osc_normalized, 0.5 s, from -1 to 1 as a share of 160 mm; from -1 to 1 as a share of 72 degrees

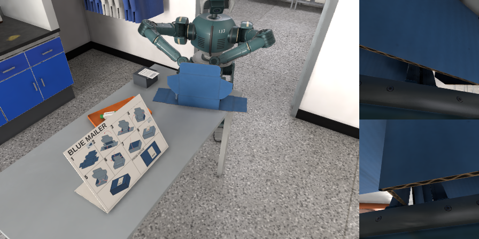R 521 -127 18, 49 1 -87, -3 100 0, 32. L 505 84 33, 55 16 -82, -29 96 -1, 2. Base. Camera 1785 124 964, -74 -15 -66, -20 98 0

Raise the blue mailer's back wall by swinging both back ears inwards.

[0.000, 0.000, 0.000, 0.000, -0.002, -0.001, 0.98, 0.000, 0.000, 0.000, 0.000, 0.000, 0.000, 1.00, 0.000, 0.000, 0.000]
